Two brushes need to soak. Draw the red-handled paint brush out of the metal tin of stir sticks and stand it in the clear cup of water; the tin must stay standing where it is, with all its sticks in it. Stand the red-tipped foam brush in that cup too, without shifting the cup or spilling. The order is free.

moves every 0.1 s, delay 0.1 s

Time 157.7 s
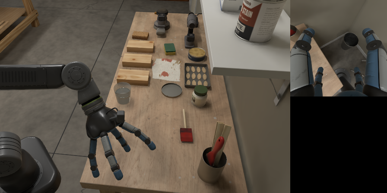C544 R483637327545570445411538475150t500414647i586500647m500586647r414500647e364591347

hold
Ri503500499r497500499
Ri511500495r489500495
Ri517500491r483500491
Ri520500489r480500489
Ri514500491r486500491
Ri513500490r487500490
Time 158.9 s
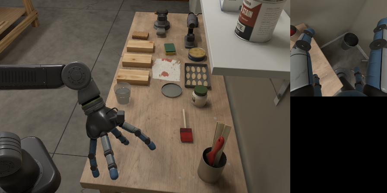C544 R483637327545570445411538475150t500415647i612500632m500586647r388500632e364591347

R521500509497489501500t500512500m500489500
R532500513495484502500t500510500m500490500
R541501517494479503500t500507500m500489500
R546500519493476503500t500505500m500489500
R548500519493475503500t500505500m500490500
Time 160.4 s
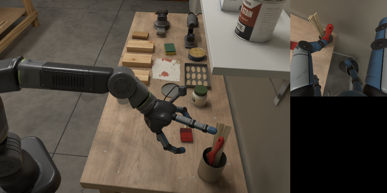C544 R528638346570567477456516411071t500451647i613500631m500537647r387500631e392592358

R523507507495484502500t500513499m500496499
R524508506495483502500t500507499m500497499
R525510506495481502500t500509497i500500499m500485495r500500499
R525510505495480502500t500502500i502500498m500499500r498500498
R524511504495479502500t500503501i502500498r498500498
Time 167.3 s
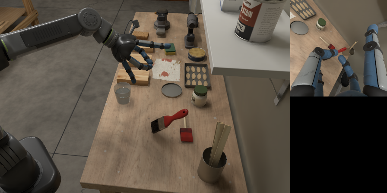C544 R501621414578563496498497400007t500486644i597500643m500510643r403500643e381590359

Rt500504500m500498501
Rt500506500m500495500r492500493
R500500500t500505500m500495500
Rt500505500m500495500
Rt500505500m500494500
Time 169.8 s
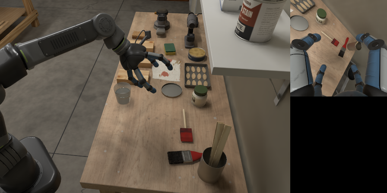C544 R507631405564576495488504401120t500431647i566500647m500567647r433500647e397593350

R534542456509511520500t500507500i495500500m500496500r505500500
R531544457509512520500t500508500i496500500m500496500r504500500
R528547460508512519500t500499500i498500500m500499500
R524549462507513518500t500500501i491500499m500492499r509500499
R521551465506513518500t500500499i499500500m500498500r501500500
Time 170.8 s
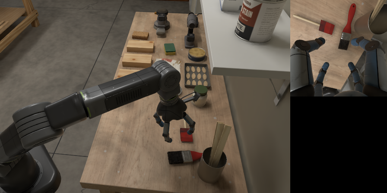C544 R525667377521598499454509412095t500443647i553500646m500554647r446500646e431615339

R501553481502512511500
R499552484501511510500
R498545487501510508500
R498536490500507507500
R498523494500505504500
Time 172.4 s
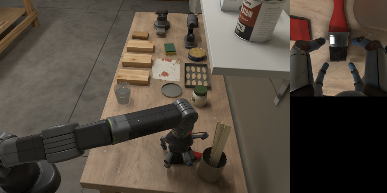C544 R529699367500600500436500423096t500444647i556500646m500556647r444500646e443631337

hold
hold
hold
Rt500502500i497500500m500497500r503500500
Rt500505500i495500500m500495500r505500500
Ri495500500r505500500
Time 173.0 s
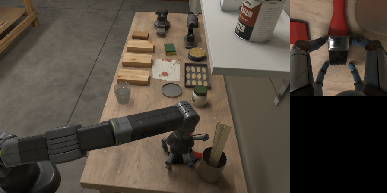C544 R530701368500600500437500423094t500445647i555500646m500555647r445500646e443632338

Rt500505500i495500500m500495500r505500500
Rt500505500i495500500m500495500r505500500
Rt500505500i495500500m500495500r505500500
Rt500505500i495500500m500495500r505500500
Rt500505500i495500500m500495500r505500500
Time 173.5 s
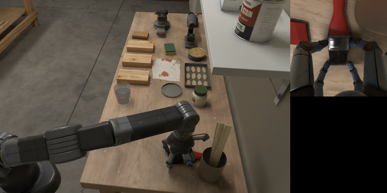C544 R530701368500600500437500423080t500452647i548500646m500548647r452500646e443632338

Rt500506500i495500500m500495500r505500500
Rt500501500i501500500m500495500r505500500
Rt500503499i495499499m500495499
Rt500508498i489499498m499489498r510501498
Rt500513497i482499496m499484496r515501496
Rr515501496
Ri484496496m497486496r514503496
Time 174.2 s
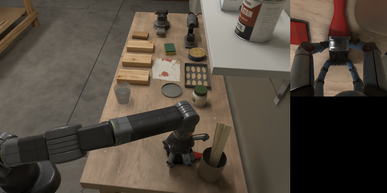C544 R530701368500600500437500423068t500457647i544502646m502542646r458498646e443632338

Ri485493497r512506498
Ri485492496m495488497
Ri485491496m494489497r511507497
hold
Ri486490496r512508497
R499500500
R492498499i486489496m493489497r511509497
R481497498
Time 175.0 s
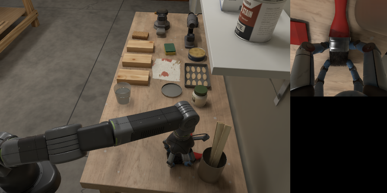C544 R530701368500600500437500423065t500459646i542503646m503540646r460497646e443632338

R466496496i486488496m492489497r511510497
R452497495
R443498494
R439499495m491489497r511511497
R440501494
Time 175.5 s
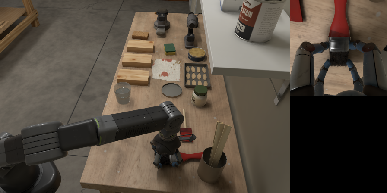C544 R515700366501600500437500423065t500459646i543503646m503540646r460497646e434621331

R445502495
R456503496
R468503497m489488497
R481502498
hold
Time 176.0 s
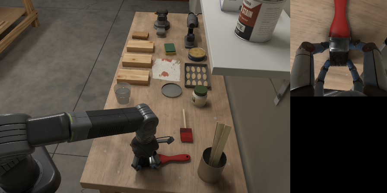C544 R497701364501600500437500423065t500459646i543503646m503540646r460498646e419609326

hold
hold
hold
Rt500505499i493497499m497494499r506503499
Rt500499500i499500500m500499500r501500500
Ri501500500m500501500r499500500
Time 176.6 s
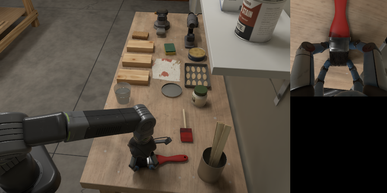C544 R495701364500600500437500423066t500459646i543503646m503540646r460498646e417608326

Rt500498500i502499500m499502500r498501500
Rt500498500i502499500m499502500r497501500
Rt500497500i502499500m499503500r497501500
Rt500491500i509497500m498510500r490502500
R500501500t500491500i510497500m497511500r490503500
Ri508497500m497508500
Ri502499500
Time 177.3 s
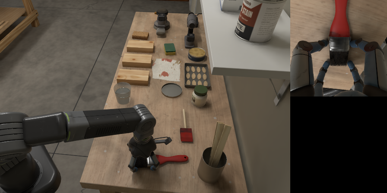C544 R495701364500600500437500423084t500449647i551502646m502549646r451498646e417608326

R500500500
Rr499500501
Rr500500501
Ri499499500
R505500500
R514500501
R528500502500501500500
R543500503
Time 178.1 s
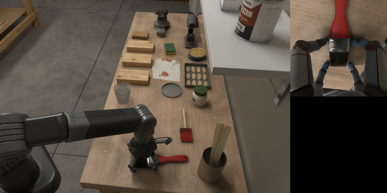C544 R496701364500600500437500423090t500447647i553500646m500552646r447500647e418609326

R554500504
R558500504500501500500
R552500504
R540501502
R526501502499501500500
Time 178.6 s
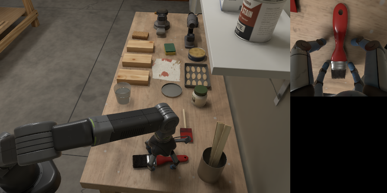C544 R515701365500600500436500423090t500447647i553500646m500552646r447500647e433620330

R514501500
hold
hold
hold
hold
Rt500505500i495500500m500495500r505500500
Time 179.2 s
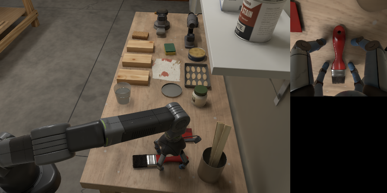C544 R522701366500600499435499424090t500447647i553500646m500552646r447500647e438625333

hold
Rt500505500i495500500r505500500
Rt500505500i495500500m500495500r505500500
Rt500505500i495500500m500495500r505500500
Rt500505500i495500500r505500500
Rt500505500i495500500m500495500r505500500
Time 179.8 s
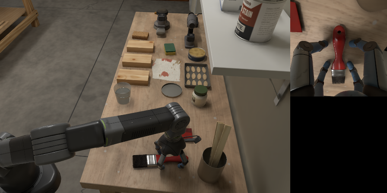C544 R522701366500600499435499424076t500454647i546500646m500546646r454500647e438625333

Rt500505500i495500500m500496500r505500500
Rt500505500i495500500m500496500r506500500
Rt500505500i495500500m500496500r506500500
Rt500505500i496500500m500496500r506500500
Rt500505500i496500500m500496500r506500500
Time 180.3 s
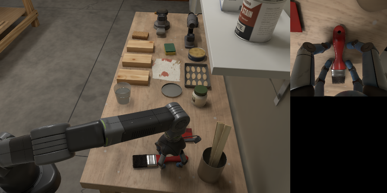C544 R522701366500600499435499424064t500461647i540500646m500541646r460500647e438625333

Rt500505500i496500500m500496500r506500500
Rt500505500i496500500m500496500r506500500
Rt500505500i496500500m500496500r506500500
Rt500505500i496500500m500496500r506500499
Rt500505500i496500500m500496500r506500499
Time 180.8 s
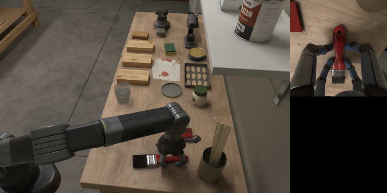C544 R522701366500600499435499424051t500468647i534500646m500535646r469500647e438625333

Rt500505500i496500500m500496500r506501499
Rt500505500i496500500m500496500r505501500
Rt500499500i501500500m499495500r505501500
Rt500499500m499495500r505501500
Rm499495500r506501500
Rm499494500r507501500
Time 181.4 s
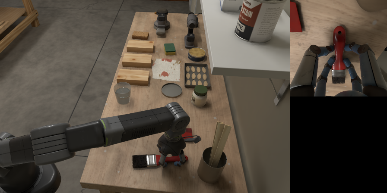C544 R522701366500600499435499424041t500474647i531501647m501531647r475499647e438625333

Rm499493499r507501499
Rm498492499r508502499
Rm498492499r509502498
Rm497492499
Rm497491499r510502498
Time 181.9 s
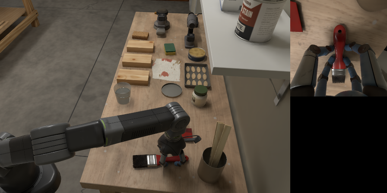C544 R522701366500600499435499424039t500473647i533500647m503528648r478498649e438625333

Rm497490498r510503498
Rm497490498r510503498
Rm496489498r511503498
Rm496489498r511503498
R501502500500500499500m495488497r512504497
Rm495487497r513504497
Rm495486497r514504497
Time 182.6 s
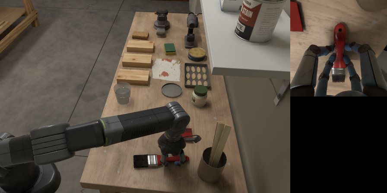C544 R522701366499600500435499424036t500473647i533500647m505525650r481496650e438625333

Rr514504496
Rm494485496
Rm493484496
Rm493484496
Rm493483496
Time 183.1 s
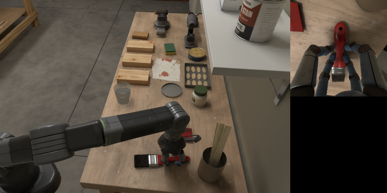C544 R522700366500600500435500424033t500473647i533500647m507522651r484494651e437625333

Rm493483496
Rt500506498i492500498m493480491r518508492
Rt500515493i479500492m493468481r532508482
Rt500523489i469500485m493457470r542508471
Rm491460473
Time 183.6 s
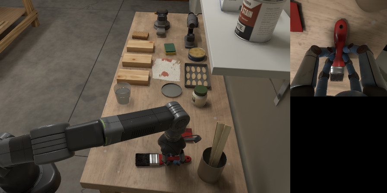C544 R522701366500600499435499424023t500478645i526500645m509517650r487489650e438625333

Rt500515493i479496490
Rt500515492i480494490r536511473
R500502500t500516491i480493489m489464474r537511472
Ri479493488
Ri478495488
R500503500
hold
hold
hold
hold
hold
hold
R500504500
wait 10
R500500500500500500500
hold
hold
hold
Rt500510495i487497493m493476486r525507485
Rt500502499i498499499m499496498r505501498
Rt500499500i501500500m500501500r499500500
Rt500498500i502500500m500501500r499500500
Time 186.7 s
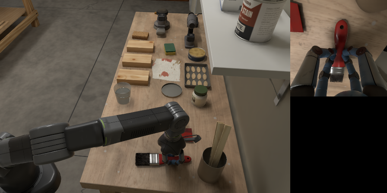C544 R522701366501600499435500424015t500482643i521505643m511513648r491488648e437625333

Rt500498500i502500500m499501499r499501499
Rt500497500i502500500m499501499r498501499
Rt500490502i509499502m496509499r491504499
Rt500482502i515497502m495520498r480507497
Rt500483503i516496503m489521499r475511497
Rt500492501i510496502m492513500r483508499
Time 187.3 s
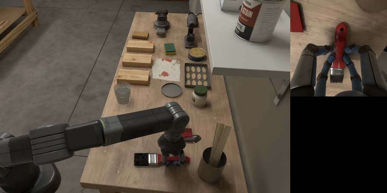C544 R522701366501600499435500424041t500468645i532504645m508525646r479493646e437625333

Rt500501501i503497501m494504501r493505501
Rt500505500i498499500
Rt500505500i496499500m499498500
Rt500503500i496500500m499498500r502501500
Ri496500500
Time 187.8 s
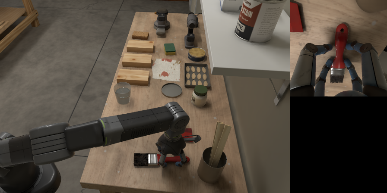C544 R522701366501600499435500424051t500467646i537500646m501533647r467499647e437625333

Rr502502500
R501501500500501500500m498498500
R503503500500503500500r502502500
R505504499500504501500
R506504499500505501500
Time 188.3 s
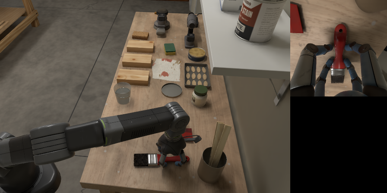C544 R522701366501600499434500424049t500468646i533500646m500533647r467499647e438625333

R506503499500505501500m499498499r502502499
R505502499500504500500
hold
Rr502500500
hold
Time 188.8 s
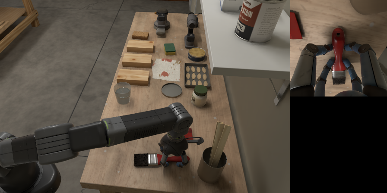C544 R524702366500600500430500428047t500469646i533500646m499531646r469501646e439627334

Rr501499501
Rt500501500m500498500r502499500
Rt500504500i496500500m500496500r505499500
hold
Rt500504500m500496500
Rt500499500i501500500m500495500r505499500
R500502500
Ri501499500m500495500r505500500
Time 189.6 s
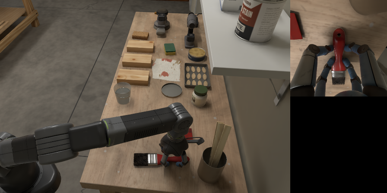C544 R524702366500600500430500429041t500471647i530501646m500528647r473500646e439627334

Rm500495500r505500500
Rm500494500r505501500
Rm500494499r506501499
Rm499493499r507501499
Rm499492499
Rr507501499
Rm499492499r507501499
Rm499491499r508502499
hold
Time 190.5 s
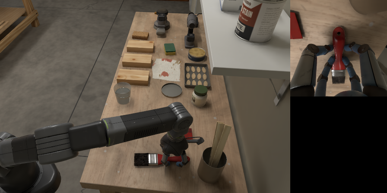C544 R524701366499600499430499429038t500470646i531500646m502524648r478498648e439627334

Rm498490498r509502498
Rm498489498r510502498
Rr510503498
Rm498489498r510503498
Rm498488497r511504497
Rm497487497r512504497
Rm497487497r512504497
Rm497486497r513504497
Rm497485496r513504496
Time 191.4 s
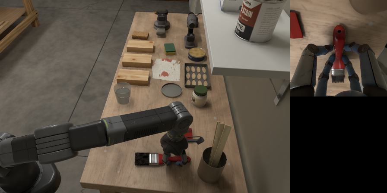C544 R524701366499600499430499429035t500470646i531500646m503521650r481496650e439627334

Rm497485496r514505496
Rm496484496r514506496
Rt500501500i499500500m496488495r511507496
Rt500504499i494500498m496482492r516507492
Rt500508498i488500497m496477489r521507489
Rt500509497i487500496m495476488r523507488
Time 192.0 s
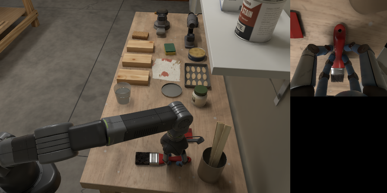C544 R524700366499600499430499429033t500470646i531500646m504519651r483493651e439627334

Rt500503499i495500499m494482492r516509493
Rt500503499i497499499m494482492r517510493
Rt500503499i496497499m492483492r518509492
Ri494497498m492481491r519509491
Rt500505498i493497497m491480490r520509490
Ri492497497m491479490r521509490
hold
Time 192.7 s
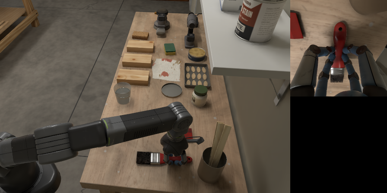C544 R524701366500600500430500429022t500476645i524502644m508514649r487491649e439627334

hold
R501502499m490480490
R501498499
R500492499i493496498r520510490
R498485500m489480490r520511489
R497481501
R497482500i494495497r520513489
R498488500m488481490
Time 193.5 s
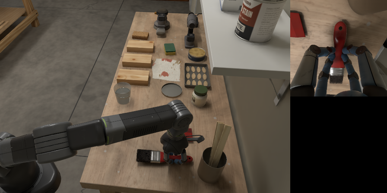C544 R524699366500600499430500428020t500477644i523502644m508513649r488489649e438625334

R499493500t500503499
Ri494498498m492480490r520511490
hold
hold
hold
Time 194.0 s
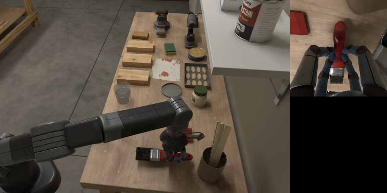C544 R523695366500600499430500429019t500478644i523502644m509513649r488489649e438624334

hold
Re502507492
Re504512486
Re505516482
Re506518483
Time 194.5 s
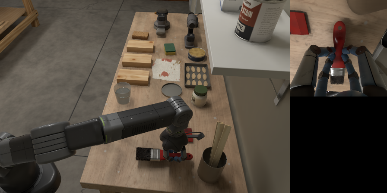C544 R523694366500600499430500428019t500478644i522502644m509512649r489489649e438626333

Re506518484
Re506520485
R500494500
R499485500
R495472507500500496500
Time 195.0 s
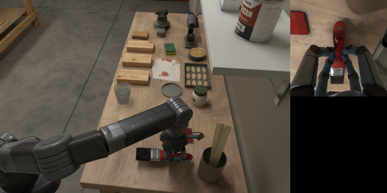C544 R523694366500600499430500428019t500478644i522502644m509512649r489489649e440633327

R488459516499500491500e481475494
R479450528499501484500
R472446537498501480500
R467445542498501477500
R465446545498501476500
